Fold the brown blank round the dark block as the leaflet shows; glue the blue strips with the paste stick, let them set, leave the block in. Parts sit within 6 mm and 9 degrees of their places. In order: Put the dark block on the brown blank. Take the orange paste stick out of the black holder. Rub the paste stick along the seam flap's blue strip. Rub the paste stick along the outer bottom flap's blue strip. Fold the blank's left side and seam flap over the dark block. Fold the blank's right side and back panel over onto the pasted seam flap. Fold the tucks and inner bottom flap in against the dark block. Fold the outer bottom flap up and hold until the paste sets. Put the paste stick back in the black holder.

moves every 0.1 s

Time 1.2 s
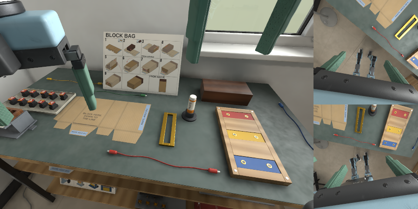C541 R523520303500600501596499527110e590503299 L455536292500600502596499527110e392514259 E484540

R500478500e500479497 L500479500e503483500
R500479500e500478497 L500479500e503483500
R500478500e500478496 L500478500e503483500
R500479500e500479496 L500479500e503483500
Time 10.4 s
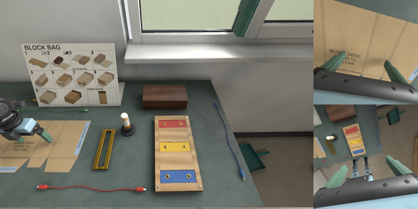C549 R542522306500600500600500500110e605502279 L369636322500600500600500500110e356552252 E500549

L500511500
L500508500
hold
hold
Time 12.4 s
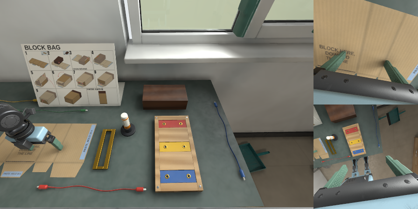C549 R542522306500600500600500500110e605502279 L382638315500600501600500501110e355552249 E500549

L505501496
L502497498
L501486500
L500477501
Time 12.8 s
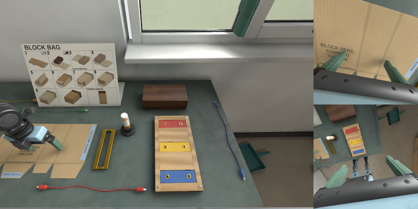C549 R542522306500600500600500500110e605502279 L383635314500600500600500500110e355552248 E500549

L499483500
L500494499
hold
L500500501
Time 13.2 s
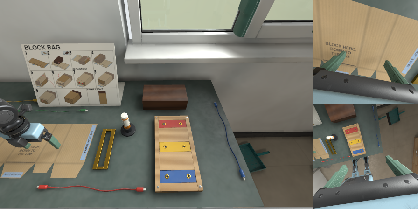C549 R542522306500600500600500500110e605502279 L383632314500600500600500500110e355550247 E500549

L500498501500500500460
L500490501500500500460
L503481502500500500460
L512475506501500498460
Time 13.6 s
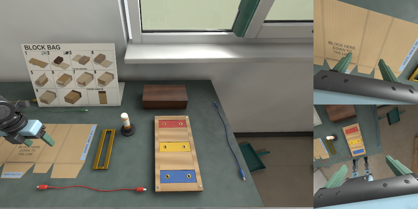C549 R542522306500600500600500500110e605502279 L384626315500600500600500500069e354549247 E500549

L523475512502500495500
L535475519502501493500e505494516
L543475523502501492500
L547475525503501491500
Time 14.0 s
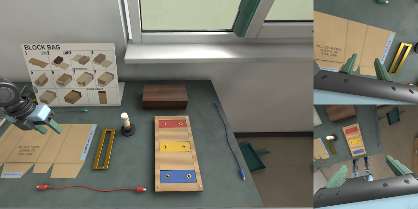C549 R542522306500600499600500500110e605502279 L400615323511599504599489499050e356547253 E500549

L547476525503501490500
L547476525504501490500
L547478525504501491500
L548481526504501491500e517497528
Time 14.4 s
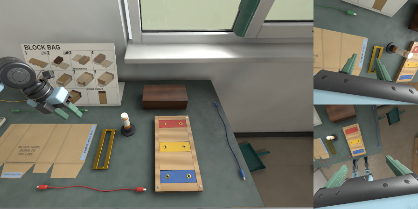C549 R542522306500600500600500500110e605502279 L420605333525596509597475496050e362547264 E500549

L550485528503501490500e520498530
L549490528503501490500e522502529
L549495528504501491500e524505529
L549500529504501491500
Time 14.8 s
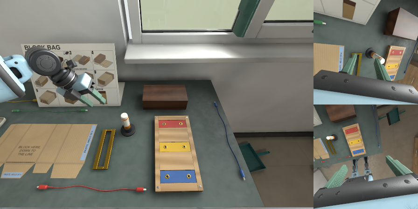C549 R542522306500600499600500500110e605502279 L441601346538592513592463493050e371548276 E500549

L549507528503501491500
L548512529503500492500
L546516529504500493500
L544518528504501493500
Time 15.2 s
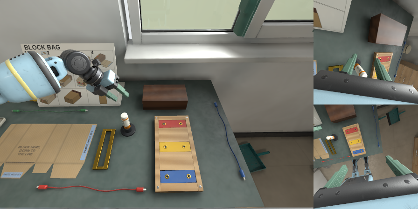C549 R542522306500600500600500500110e605502279 L462606358549586516587452490050e385554288 E500549

L543519527503501493500e535516518
L536516523503500494500e532513515
L529513518502500495500e527511511
L520509513502500496500
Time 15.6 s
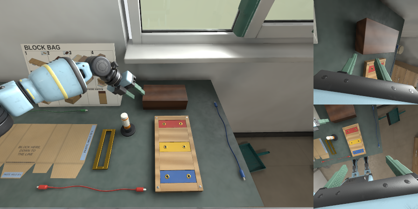C549 R542522306500600500600500500110e605502279 L477613367556581518583445488050e399560295 E500549

L512507508
L505503504501500499500
hold
hold
L500500500
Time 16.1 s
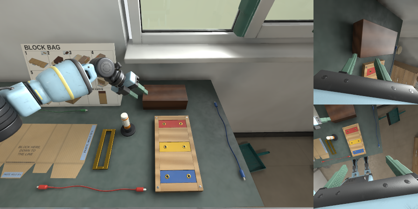C549 R542522306500600500600500500110e605502279 L479614369557580519582444488050e403562296 E500549

R499501500
R497502500499501502500
R493504501498502504500
R489505501497502506500
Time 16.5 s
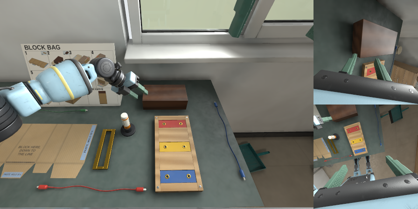C549 R540523306496600498600504498110e605503280 L479614369557580519582444488050e403562296 E500549

R485507501496503507500
R480508500495504509500e498512509
R477508500493506512500
R474509500491507513500
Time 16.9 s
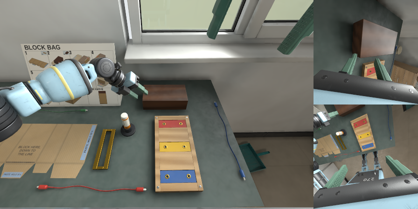C549 R531526306481598490598518490110e604507283 L479614369557580519582444488050e403562296 E500549

R472508499490508515500
R468507499488510516500
R466505499485511517500e497522512
R464502499483512518500e497527513
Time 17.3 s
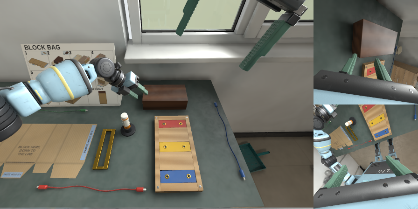C549 R517529306456587476588536470110e603514287 L479614369557580519582444488050e403562296 E500549

R464499500480514519500
R464495501477515520500
R465493504473517520500 L500501500
R467489508470517520500e497533509
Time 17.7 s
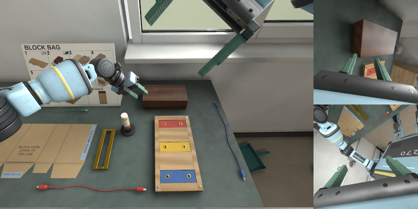C549 R501527307428559464565541437110e602526292 L479614369557580519582444488050e403562296 E500549

R469485513467518520500e497538508
R474484519464518519500e497538506
R479483525461518519500e496538504
R484484533458518520500e496540502
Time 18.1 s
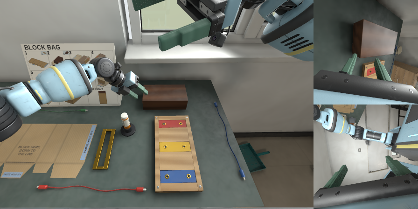C549 R491520316407515466535511407110e600542295 L479614369557580519582444488050e403562296 E500549

R491487542455518520500e497541499
R499493550452517519500e497543497
R506500555450516519500e496543494
R512511560449515520500
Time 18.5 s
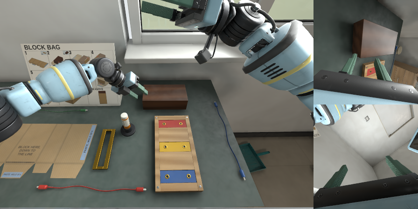C549 R491518337404473497517450415110e598559293 L479614369557580519582444488050e403562296 E500549

R518522564448515521500
R525537567446515521500
R531550566446515522500
R535564561446514523500
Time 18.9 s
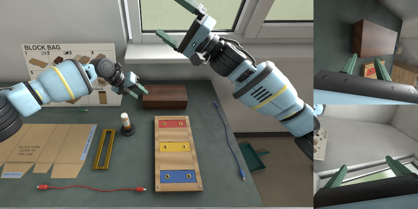C549 R502536365420461545528409470110e597576288 L479614369557580519582444488050e403562296 E500549

R537573553447514524500
R535573544449514525500
R530565535452513525500e491525487
R522552528455512524500
